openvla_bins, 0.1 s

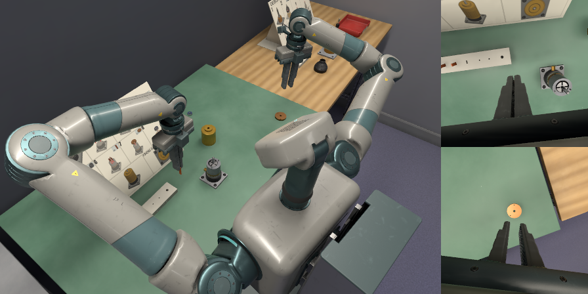R 266 -250 1257, -1 67 74, 92 -28 26, 19. L -137 58 1012, -2 68 74, 59 -59 55, 2. Camera 1802, 1 -67 -74

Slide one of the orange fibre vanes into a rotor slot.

128 128 128 128 128 128 38 144 117 133 128 128 128 0
